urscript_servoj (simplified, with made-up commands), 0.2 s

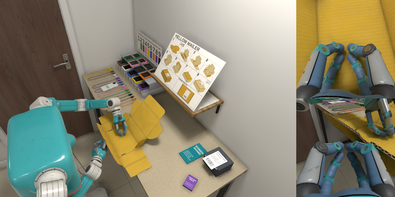R joints -18 -3 -36 131 -142 49 -91, 300 45 875, 50 85 -13, 56 -44 -70, 13, tips 0 -13 123, 10 0 122, 0 13 124, -13 0 123. L joints 44 32 -32 100 -96 78 -87, 446 60 871, -5 -71 -70, -75 -43 50, 14, tips 0 13 124, 12 0 123, 0 -14 123, -13 0 123. Torso joints 387. Base. Camera 196 -764 1900, 36 67 -65, 88 -47 0
right: servoj([-0.3118, -0.0532, -0.6299, 2.2928, -2.4765, 0.8593, -1.5960])
right: rq_move(229)
right: set_thumb([0.000, -0.013, 0.123])
right: set_index([0.010, 0.000, 0.122])
right: set_middle([0.000, 0.013, 0.124])
right: set_ring([-0.013, 0.000, 0.123])
left: servoj([0.7653, 0.5660, -0.5597, 1.7487, -1.6803, 1.3698, -1.5205])
left: rq_move(227)
left: set_thumb([0.000, 0.013, 0.124])
left: set_index([0.012, 0.000, 0.123])
left: set_middle([0.000, -0.014, 0.123])
left: set_ring([-0.013, 0.000, 0.123])
set_torso([0.387])
set_base([0.000, 0.000, 0.0000])

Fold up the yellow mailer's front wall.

right: servoj([-0.1295, -0.1430, -0.5706, 2.3397, -2.6538, 1.1955, -1.3843])
right: set_thumb([0.000, -0.014, 0.123])
right: set_index([0.014, 0.000, 0.124])
left: servoj([0.7531, 0.5603, -0.5711, 1.7354, -1.6926, 1.3648, -1.5275])
left: rq_move(186)
left: set_thumb([0.000, 0.014, 0.123])
left: set_index([0.013, 0.000, 0.123])
left: set_middle([0.000, -0.034, 0.128])
left: set_ring([-0.037, 0.000, 0.129])
set_base([0.000, 0.000, 0.0003])
